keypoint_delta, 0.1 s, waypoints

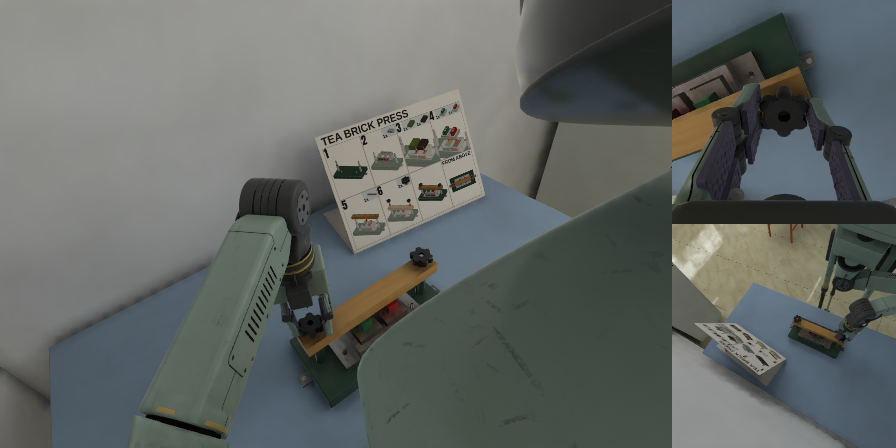R -105 509 345, 0 100 -1, -98 0 -18, 40. Base. Camera 665, -8 65 75, 99 12 0

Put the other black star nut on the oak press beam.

R501500502488500487512500518 B499500500
